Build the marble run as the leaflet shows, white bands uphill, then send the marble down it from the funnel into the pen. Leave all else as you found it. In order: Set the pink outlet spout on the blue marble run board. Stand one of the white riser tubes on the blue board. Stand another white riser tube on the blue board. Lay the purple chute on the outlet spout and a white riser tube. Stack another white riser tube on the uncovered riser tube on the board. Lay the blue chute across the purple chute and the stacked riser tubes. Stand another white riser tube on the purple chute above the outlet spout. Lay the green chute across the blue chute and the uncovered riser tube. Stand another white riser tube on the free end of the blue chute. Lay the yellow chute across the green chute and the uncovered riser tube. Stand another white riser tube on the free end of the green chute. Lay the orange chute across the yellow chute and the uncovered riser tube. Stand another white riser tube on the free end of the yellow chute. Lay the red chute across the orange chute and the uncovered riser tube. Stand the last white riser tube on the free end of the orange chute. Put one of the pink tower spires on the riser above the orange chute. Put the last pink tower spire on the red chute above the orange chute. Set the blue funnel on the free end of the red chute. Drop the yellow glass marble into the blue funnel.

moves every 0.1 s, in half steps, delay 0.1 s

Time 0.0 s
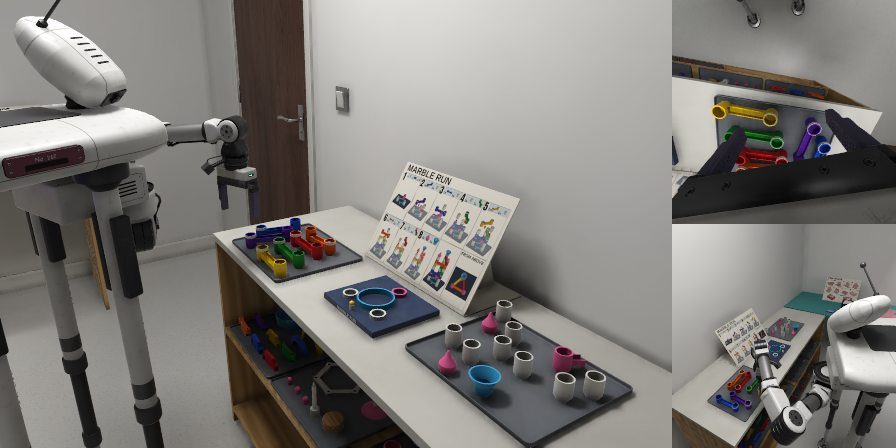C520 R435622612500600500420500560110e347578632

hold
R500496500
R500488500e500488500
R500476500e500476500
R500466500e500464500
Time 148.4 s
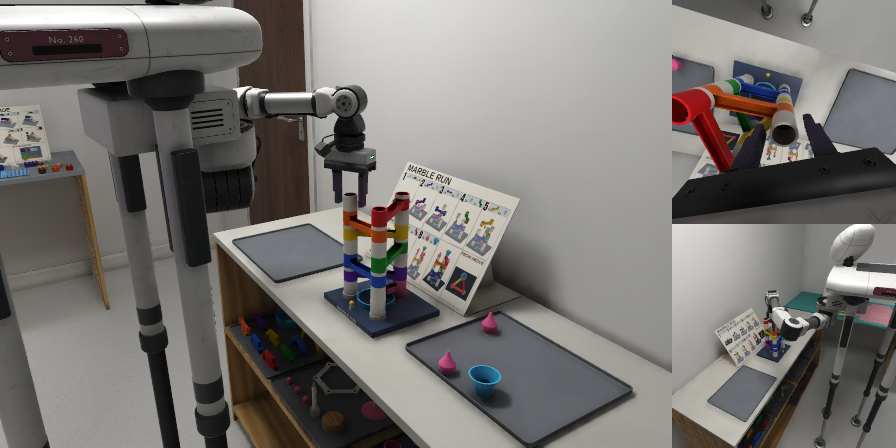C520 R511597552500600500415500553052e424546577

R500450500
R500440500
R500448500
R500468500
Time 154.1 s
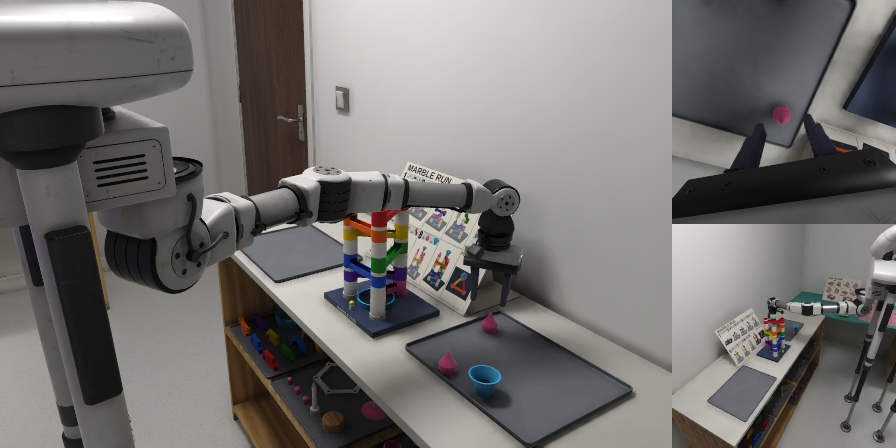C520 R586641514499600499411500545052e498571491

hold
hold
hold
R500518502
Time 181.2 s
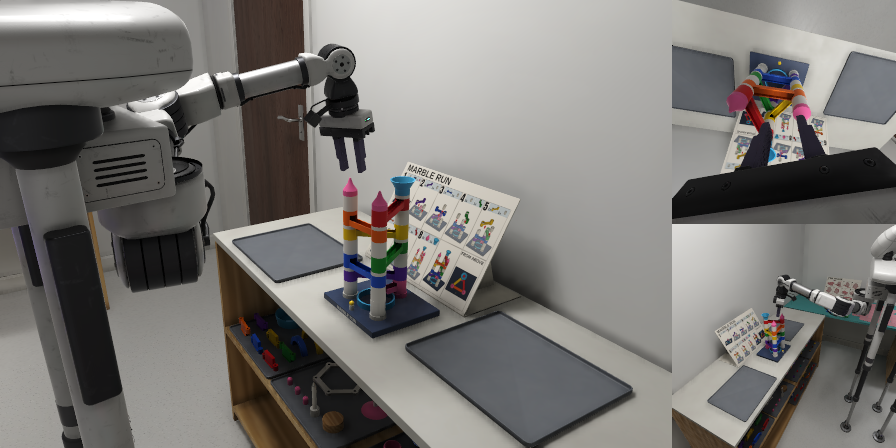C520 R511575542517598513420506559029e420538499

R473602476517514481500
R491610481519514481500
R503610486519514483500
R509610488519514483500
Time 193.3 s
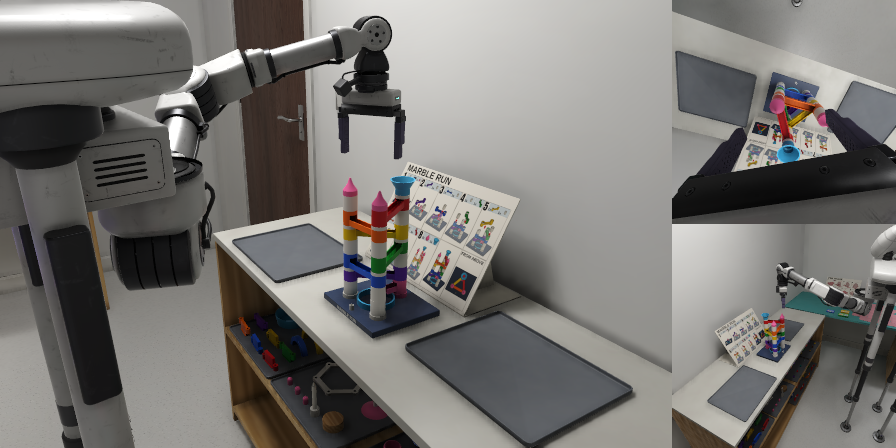C520 R522561527500600500413500549110e439528499

hold
hold
hold
hold
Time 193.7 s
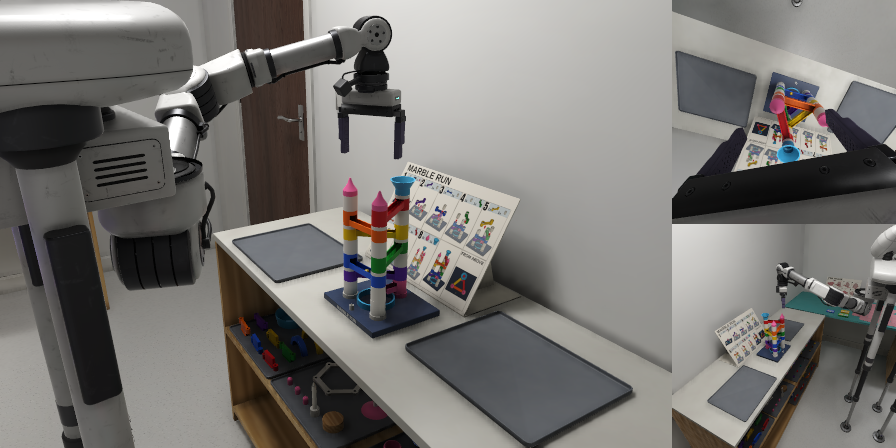C520 R522561527500600500413500549110e439528499

hold
hold
hold
hold
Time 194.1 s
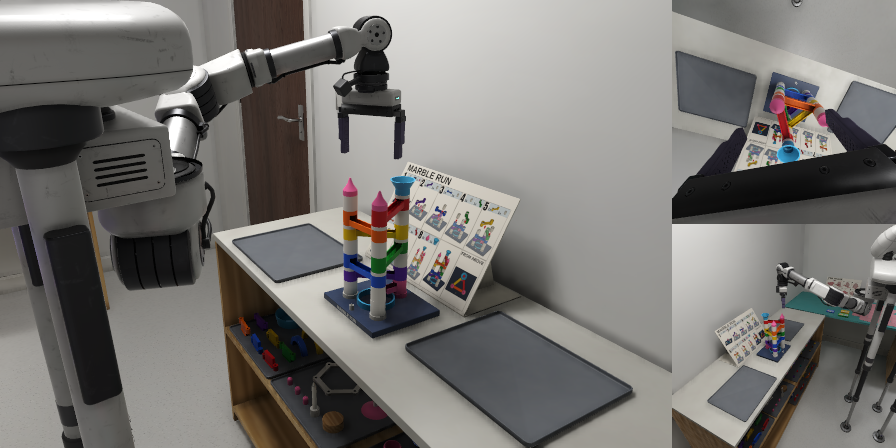C520 R522561527500600500413500549110e439528499

hold
hold
hold
hold
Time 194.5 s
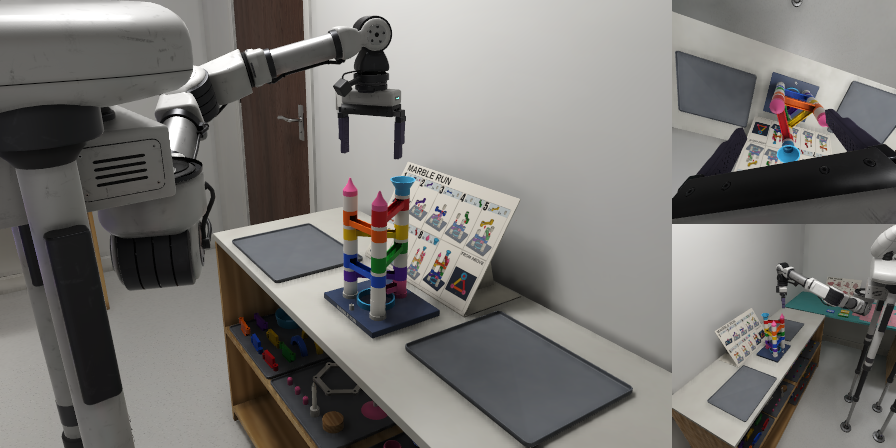C520 R522561527500600500413500549110e439528499

hold
hold
hold
hold
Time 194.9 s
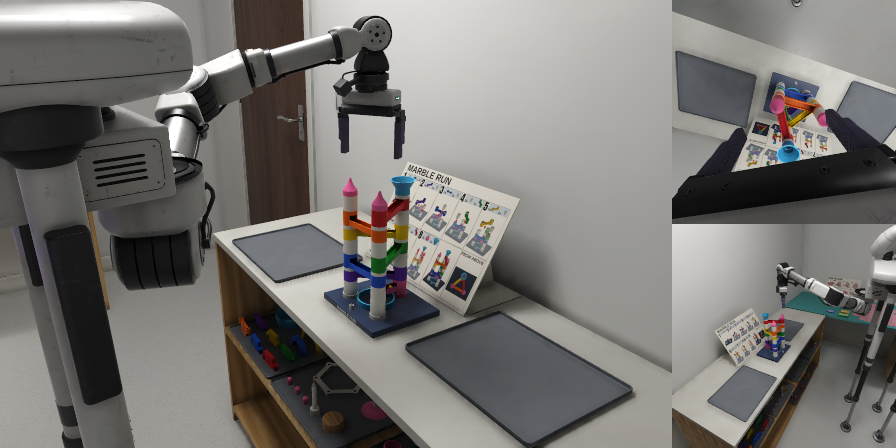C520 R522561527500600500413500549110e439528499

hold
hold
hold
hold
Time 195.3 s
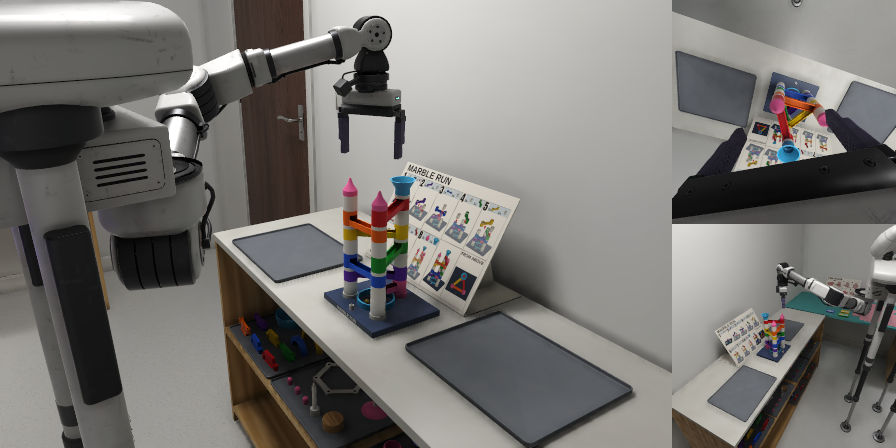C520 R522561527500600500413500549110e439528499

hold
hold
hold
hold
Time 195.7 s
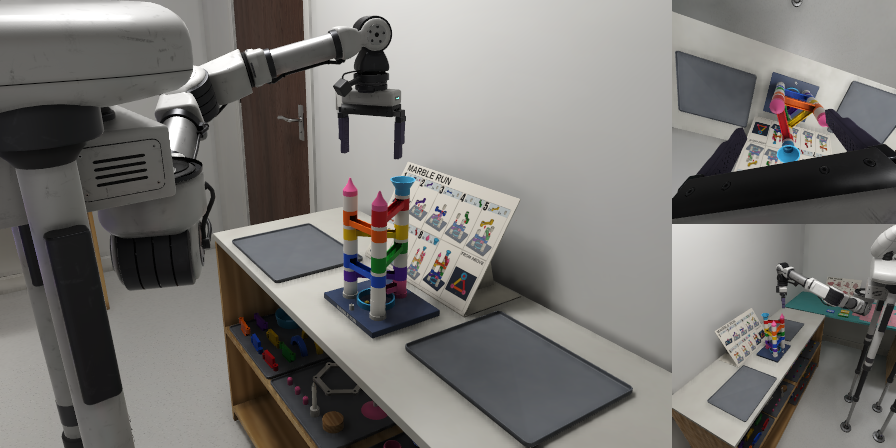C520 R522561527500600500413500549110e439528499

hold
hold
hold
hold
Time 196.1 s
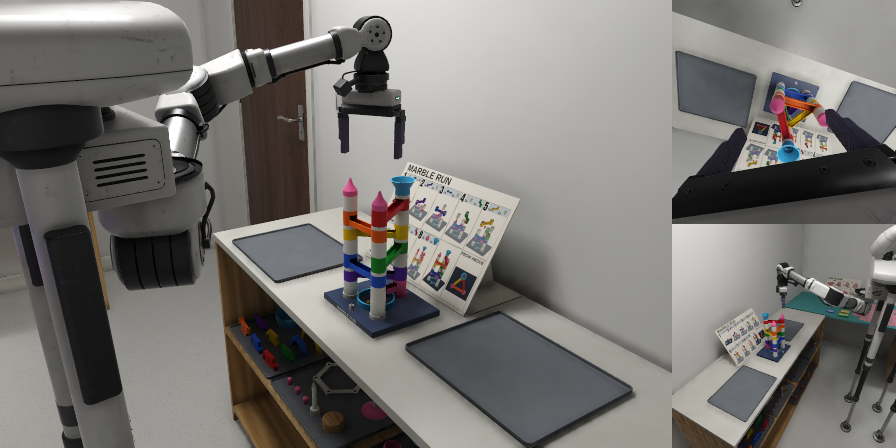C520 R522561527500600500413500549110e439528499

hold
hold
hold
hold
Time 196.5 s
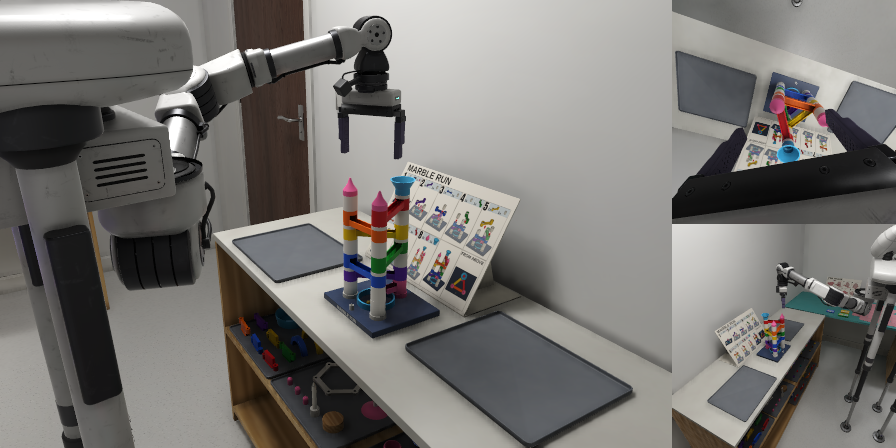C520 R522561527500600500413500549110e439528499

hold
hold
hold
hold
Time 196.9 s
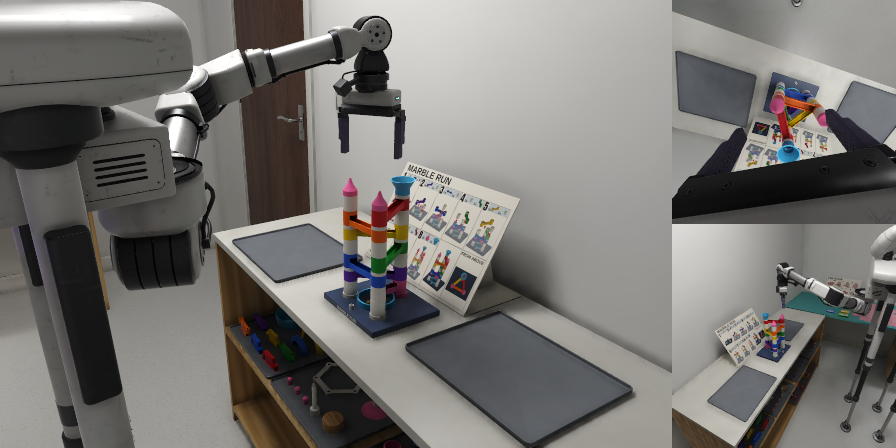C520 R522561527500600500413500549110e439528499

done
